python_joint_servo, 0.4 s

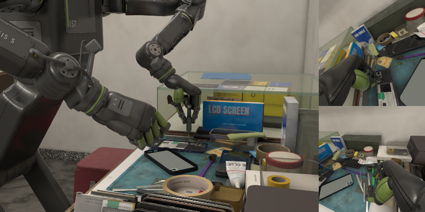R joints 105 86 -145 124 31 -6 92, 370 -243 135, 0 65 -76, 100 0 0, 16, tips 17 25 107, 17 69 108, 6 44 74, -10 40 66, -21 39 59. L joints 89 23 -128 127 -149 86 -40, 387 94 92, 8 -6 -99, -95 -31 -6, 2, tips 17 -34 124, 16 -56 126, 6 -45 62, -10 -44 55, -20 -38 54. Torso joints 450. Base. Camera 609 -901 349, -29 93 -21, 95 30 -1
right.servo_j([1.833, 1.496, -2.527, 2.156, 0.539, -0.098, 1.607])
right.gripper.move(0.016)
right.move_thumb(0.017, 0.025, 0.107)
right.move_index(0.017, 0.069, 0.108)
right.move_middle(0.006, 0.044, 0.074)
right.move_ring(-0.010, 0.040, 0.066)
right.move_little(-0.021, 0.039, 0.059)
left.servo_j([1.556, 0.403, -2.239, 2.208, -2.604, 1.503, -0.692])
left.gripper.move(0.002)
left.move_thumb(0.017, -0.034, 0.124)
left.move_index(0.016, -0.056, 0.126)
left.move_middle(0.006, -0.045, 0.062)
left.move_ring(-0.010, -0.044, 0.055)
left.move_little(-0.020, -0.038, 0.054)
torso.move(0.450)
base.move(0.000, 0.000, 0.000)

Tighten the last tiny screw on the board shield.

right.servo_j([1.838, 1.496, -2.531, 2.157, 0.543, -0.099, 1.603])
right.move_middle(0.006, 0.044, 0.073)
right.move_little(-0.021, 0.040, 0.059)
left.servo_j([1.468, 0.208, -2.053, 1.944, -2.082, 1.822, -0.172])
left.gripper.move(0.000)
left.move_thumb(0.018, -0.052, 0.118)
left.move_index(0.020, -0.036, 0.118)
left.move_little(-0.020, -0.038, 0.055)
